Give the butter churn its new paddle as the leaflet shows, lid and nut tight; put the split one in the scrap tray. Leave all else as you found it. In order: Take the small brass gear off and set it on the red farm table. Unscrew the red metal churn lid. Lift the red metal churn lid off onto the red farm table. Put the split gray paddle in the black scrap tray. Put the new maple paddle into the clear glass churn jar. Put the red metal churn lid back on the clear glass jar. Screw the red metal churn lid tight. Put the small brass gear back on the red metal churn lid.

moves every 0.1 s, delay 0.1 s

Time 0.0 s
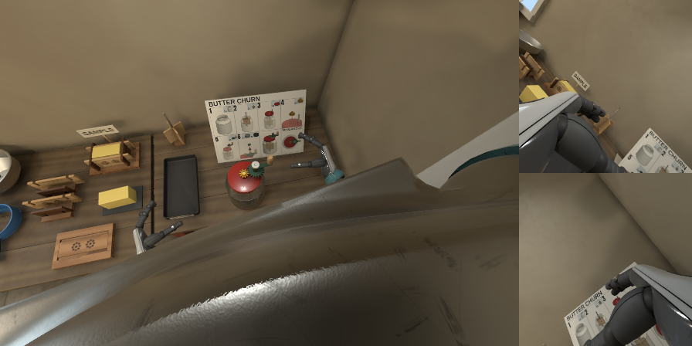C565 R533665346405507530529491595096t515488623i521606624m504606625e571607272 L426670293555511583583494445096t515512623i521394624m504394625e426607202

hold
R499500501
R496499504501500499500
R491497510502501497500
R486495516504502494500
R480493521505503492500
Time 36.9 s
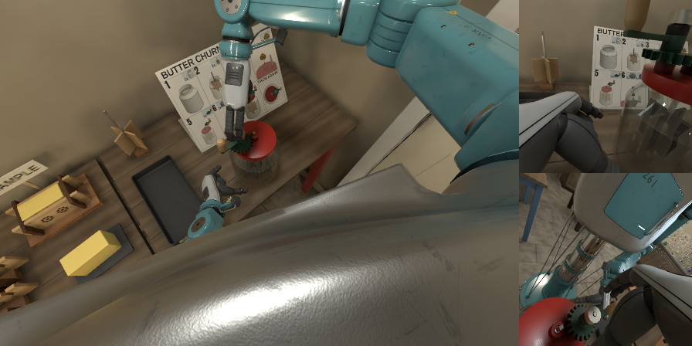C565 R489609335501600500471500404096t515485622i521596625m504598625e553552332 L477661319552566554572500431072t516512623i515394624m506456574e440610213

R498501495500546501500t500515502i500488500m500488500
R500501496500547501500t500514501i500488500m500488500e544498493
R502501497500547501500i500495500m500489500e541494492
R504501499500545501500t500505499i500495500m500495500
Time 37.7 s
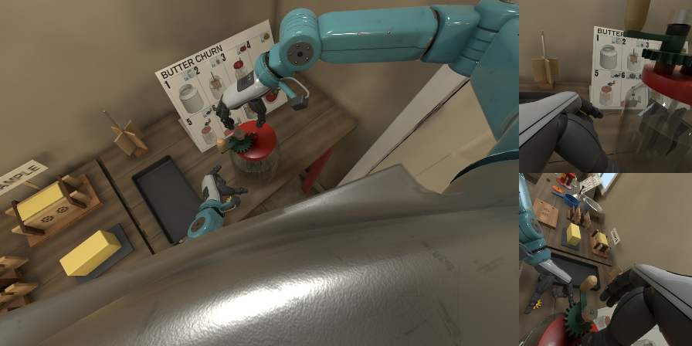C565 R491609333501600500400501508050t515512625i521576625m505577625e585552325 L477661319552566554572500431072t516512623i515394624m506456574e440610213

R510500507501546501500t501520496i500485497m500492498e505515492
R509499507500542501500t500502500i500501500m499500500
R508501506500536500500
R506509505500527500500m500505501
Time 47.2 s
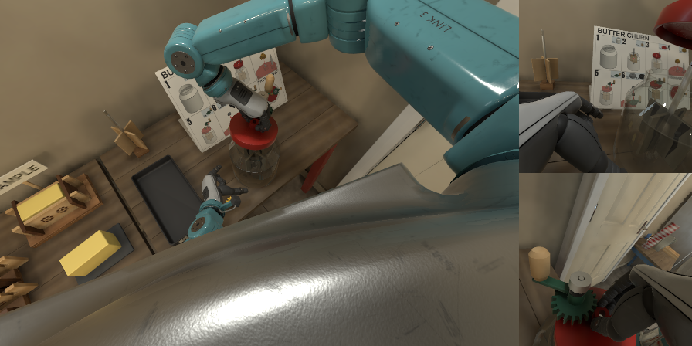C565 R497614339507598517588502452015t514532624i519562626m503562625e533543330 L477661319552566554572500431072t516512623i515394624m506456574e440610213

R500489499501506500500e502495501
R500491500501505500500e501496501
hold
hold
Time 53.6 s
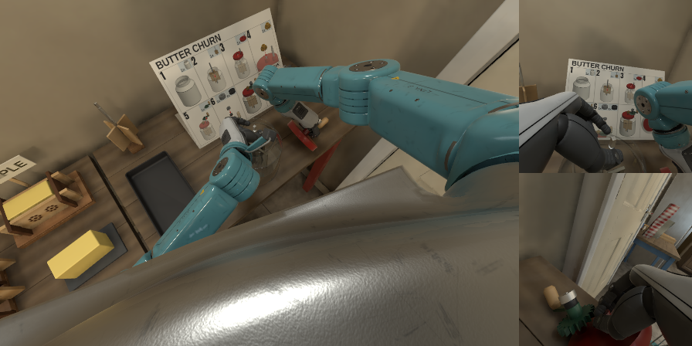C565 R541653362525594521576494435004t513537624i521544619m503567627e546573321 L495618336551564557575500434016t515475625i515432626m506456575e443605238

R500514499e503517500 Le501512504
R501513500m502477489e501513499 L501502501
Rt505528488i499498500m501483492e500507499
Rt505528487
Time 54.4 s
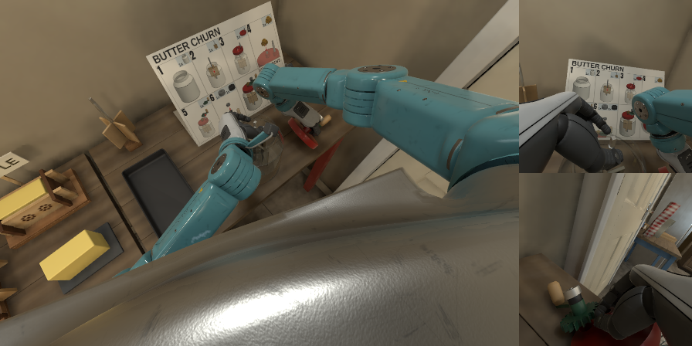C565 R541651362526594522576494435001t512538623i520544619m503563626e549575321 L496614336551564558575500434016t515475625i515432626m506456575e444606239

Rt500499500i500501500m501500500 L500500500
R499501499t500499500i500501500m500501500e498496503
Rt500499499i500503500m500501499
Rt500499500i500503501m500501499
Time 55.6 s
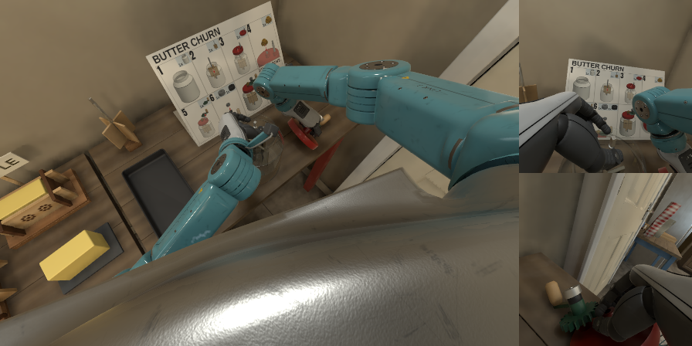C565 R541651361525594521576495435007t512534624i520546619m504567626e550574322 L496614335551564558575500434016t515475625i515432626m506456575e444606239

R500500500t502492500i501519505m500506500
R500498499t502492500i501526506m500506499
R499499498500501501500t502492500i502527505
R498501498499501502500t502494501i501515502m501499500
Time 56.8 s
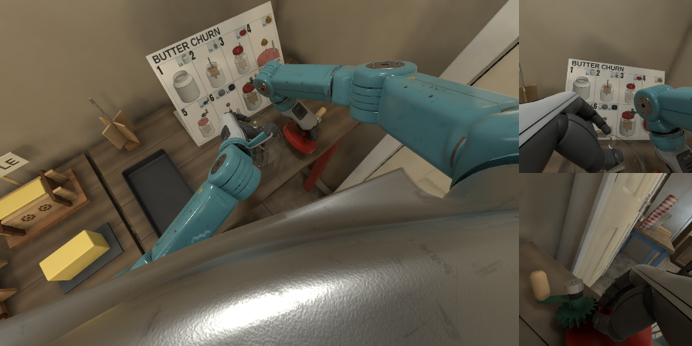C565 R537652358518597518573499431013t516538622i520564623m504569625e552574322 L496614335551564558575500434016t515475625i515432626m506456575e444606239

R496502497500502503500t499481503i501507503
R497502497499502503500t500487501i500503501
R497503498499502503500t501494501i500499500
R497503498499502503500
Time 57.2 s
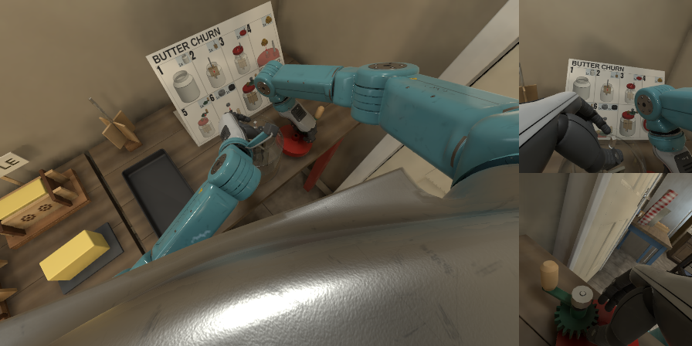C565 R535653357514598516571502429036t514518625i521570626m504569625e553574322 L496614335551564558575500434016t515475625i515432626m506456575e444606239

R496503497499502503500t501505500
R497503497499502503500t500507499
R497504497499501503500t500507499
R497504498499501504500
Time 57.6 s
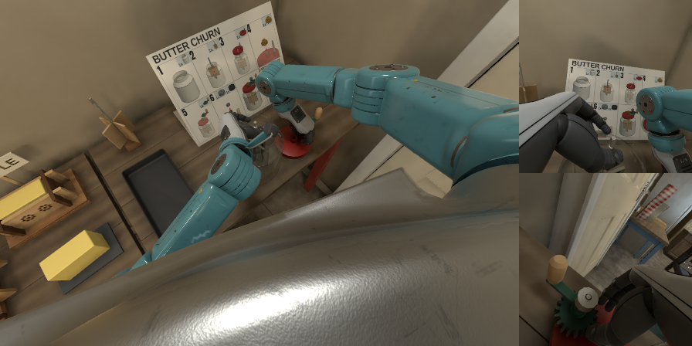C565 R534654356510598515568504427032t515522625i521568626m504569625e553575321 L496614335551564558575500434016t515475625i515432626m506456575e444606239

R497504498499502504500t500503500
R498505498499502503500
R498505498499502503500
R497505498499502503500
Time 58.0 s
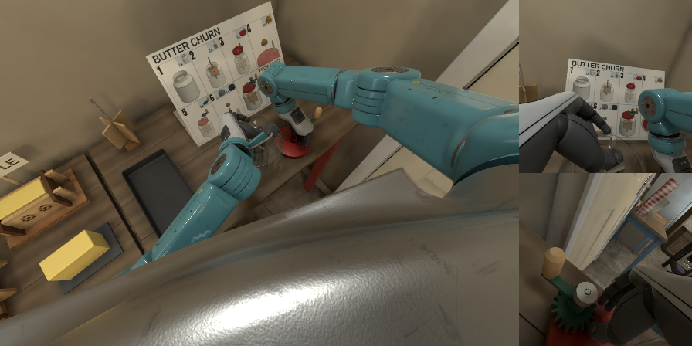C565 R533656355505599513566506426028t515525624i521568626m504569625e554575321 L496614335551564558575500434016t515475625i515432626m506456575e444606239

R498505498500502503500
R498505498500502503500
Rt499499500
R500504499499501501500
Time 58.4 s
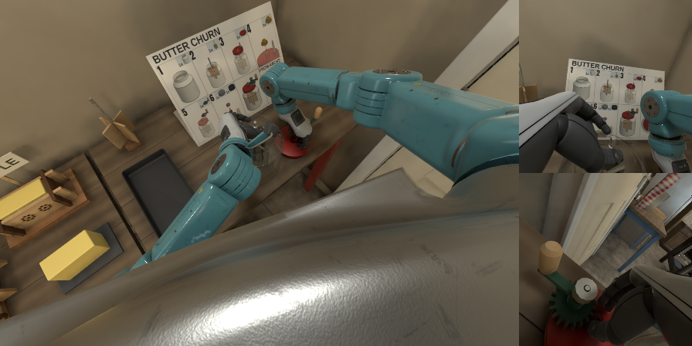C565 R531658354501599513564509423027t517526624i521568626m504569625e555576321 L496614336551564558575500434016t515475625i515432626m506456575e444606239

Rt498498500
Rt497498500
hold
R500501499t497498501 L500501501
R500497499e497499496 Le500495499
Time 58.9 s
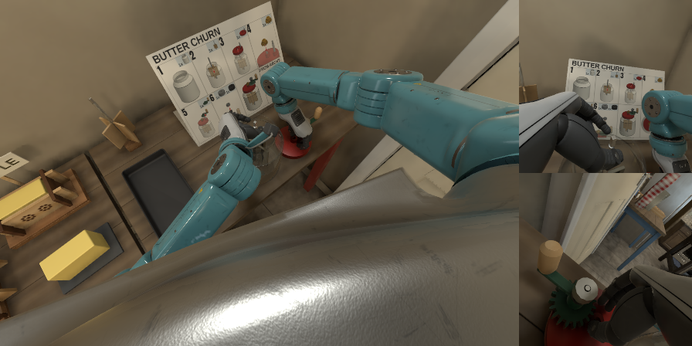C565 R531658354501599513563510423028t517526624i521568626m504569625e555576321 L496614336551564558575500434016t515475625i515432626m506456575e444606239

R500492499t496498501e495496494 Le499490498
R500487499t498499500e495491494 Le499486496
R499484499t501501500e496487494 Le499484495
R500482500e496485494 Le499482495
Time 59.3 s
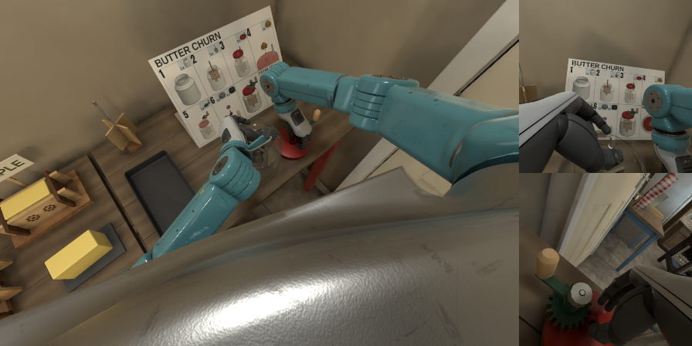C565 R531658355501599512563509423030t513524625i521568626m504569625e554579320 L495619337551564557575500434016t515475625i515432626m506456575e444607239

R501482500e496484495 Le500481496
R500483500e496484496 Le500482496
R500486500e497484498 Le500485497
R500488500e498486500 L500499500e500488498
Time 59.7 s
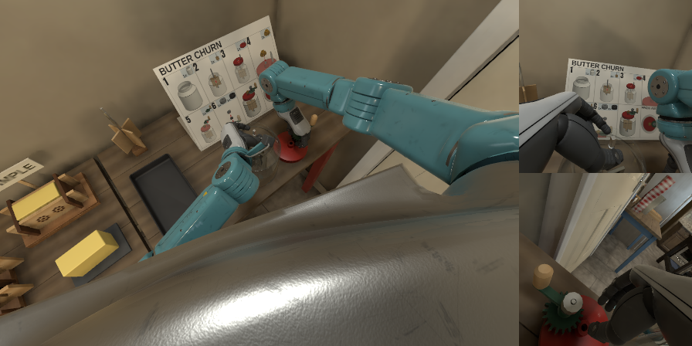C565 R531658356501599512563509423029t515525625i521568626m504569625e552580319 L495627338551564558575500434016t515475625i515432626m506456575e443607238

R500492500e499490501 Le501492499
Re499495501
hold
hold
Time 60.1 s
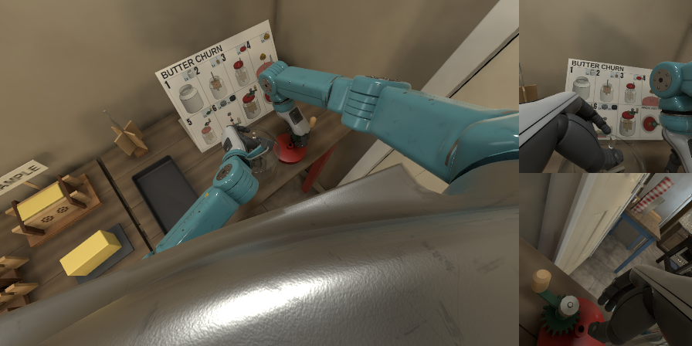C565 R530659356501599512563509423029t515525625i521568626m504569625e551579319 L495630338551564557575500434016t515475625i515432626m506456575e443607238

Lt500494500i500506500
hold
Li500506500
L500500500t500495500i500506500
Lt500495500i500506500
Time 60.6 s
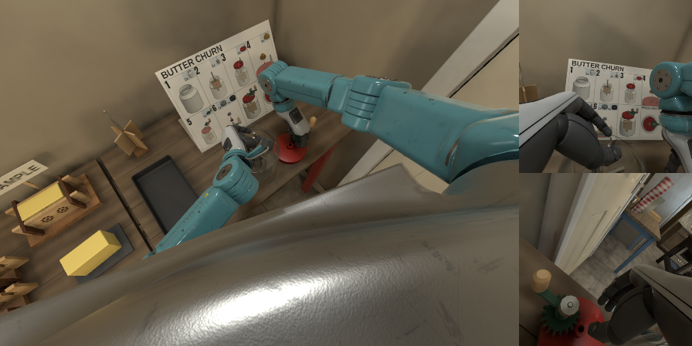C565 R530659356501599512563509423029t515525625i521568626m504569625e551578319 L495629338551564557575500434008t515470625i516437626m506456575e443607238

Li501506500
Lt500495500i501507500
Lt500495500i501506500
Lt500495500i501506499
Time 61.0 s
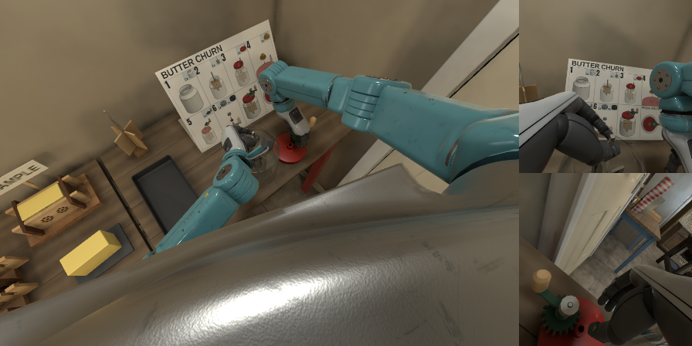C565 R530659356501599512563509423029t515525625i521568626m504569625e551578319 L495629338551564558575500434000t515465625i516444626m506456575e443606238

Lt500494498i501508497m500500499
Lt501487495i502514494m500500497
Lt502479491i504520491
R500495500 L500495500m500500497
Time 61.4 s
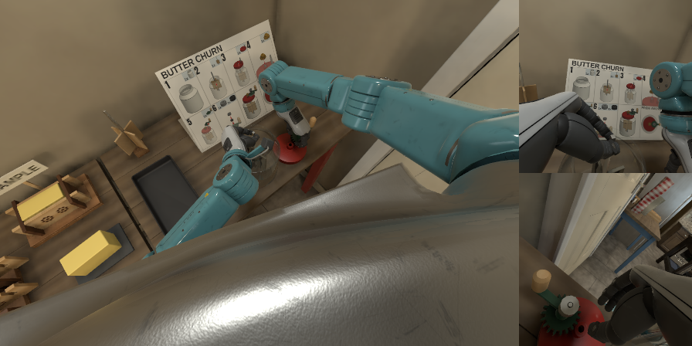C565 R530659356501599512563509423029t515525625i521568626m504569625e551578319 L495629338551564558575500434000t515464625i516446626m506456574e443607238

R500486500 L500483500500501500500i504520491m500500497
R500477501e515490507 L500467501500504500500m500500497
R499471501e516483511 L499450501500507500500m500500497
R499467501499499500500e515479513 L499439501500510500500e485492522
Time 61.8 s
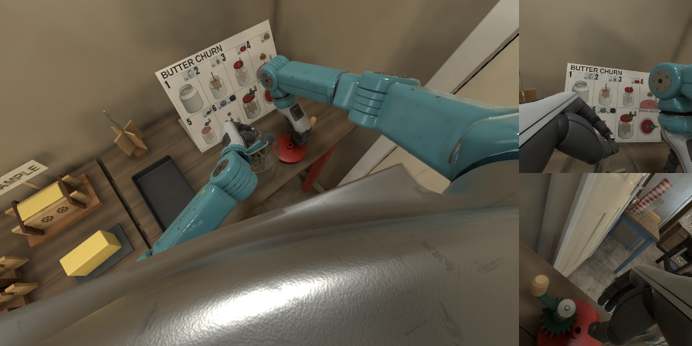C565 R530653356501599512563509423029t515525625i521568626m504569625e555577321 L495623338552564556573500432000t515462624i516447626m506456570e442606239

R499465502498499500500e511476513 L500433502500512500500m500500497e486488529
R498465504497500500500e506474513 L500432502500513500500e489484533
R496465505496500500500e501473513 L500433502500512500500e488479538
R495464505496500500500e498473512 L499443501500510500500m500500497e483475538
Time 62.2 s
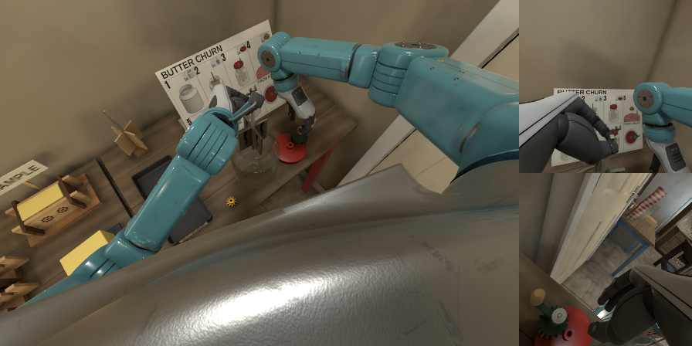C565 R530638357501599511564508423028t515525625i521568626m504569625e560567326 L495595339561564547561500421000t514462624i516447626m506456566e437601250

R495463506496500500500e497472510 L496458500500508500500e482477529
R496463506495500501500e495472509 L491474498e480482518
R496464506495500501500e493472508 L485489496t504481493m500499498e478490506
R496468505496500500500e493474507 L478498495500499500500e479499495
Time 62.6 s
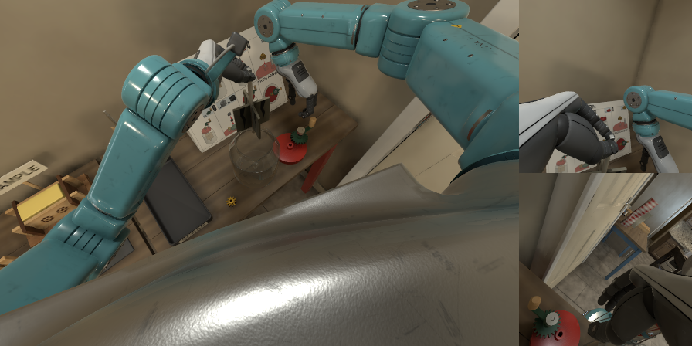C565 R528623360500600505564503423028t515525625i521568626m504569625e559555331 L493576338565565540552500415000t514462624i516447626m506456564e429592263

R496474504497500500500e493478505 L471502492500498500500e483507485
R498483503e495485503 L464504489500497500500
R499492501499500500500 L457507485500496500500
L451511482500495500500
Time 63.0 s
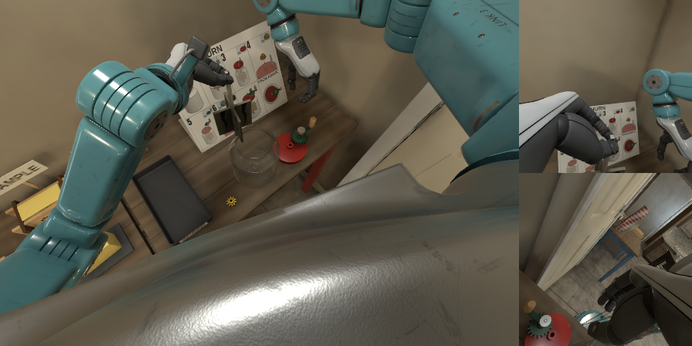C565 R527612361500600500564500423028t515525625i521568626m504569625e557545333 L481577335564565541554500416000t514462624i516447626m506455562e421593258

R500500500 L448516479500495500500
L449520475500494500500
L451525472500494500500e466501442
L455530470500494500500e469497437
